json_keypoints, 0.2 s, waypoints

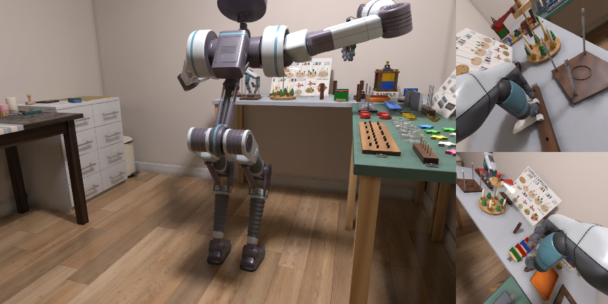R 553 -519 1058, 0 0 -100, 91 42 0, 24, tips 21 36 153, 34 80 154, 9 80 154. L 818 124 845, 0 -1 -100, -6 100 -1, 6, tips 21 -39 153, 24 -76 155, 9 -54 93. Base. Camera -1491 -496 1032, 91 32 -26, 33 -94 -2
{"right": {"points": [553.0, -519.1, 1178.2, 532.6, -528.1, 1058.2, 572.8, -509.4, 1058.2], "thumb": [20.9, 35.6, 153.4], "index": [33.7, 80.4, 154.4], "middle": [8.7, 80.5, 154.4]}, "left": {"points": [818.4, 124.2, 965.3, 817.6, 136.4, 845.3, 819.1, 110.7, 845.4], "thumb": [21.1, -39.1, 152.8], "index": [23.6, -76.4, 155.1], "middle": [8.9, -54.2, 92.7]}, "base": [0.0, 0.0, 0.000]}

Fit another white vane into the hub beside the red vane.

{"right": {"points": [552.9, -519.0, 1178.6, 532.4, -528.2, 1058.6, 572.9, -509.3, 1058.6], "thumb": [20.9, 35.8, 153.4], "index": [33.6, 81.2, 154.4], "middle": [8.7, 81.2, 154.4]}, "left": {"points": [818.3, 124.3, 960.3, 817.7, 133.5, 840.3, 818.9, 113.5, 840.4], "thumb": [21.0, -42.5, 152.8], "index": [23.6, -70.5, 155.1], "middle": [8.9, -54.2, 92.9]}, "base": [-0.2, 0.0, 0.000]}
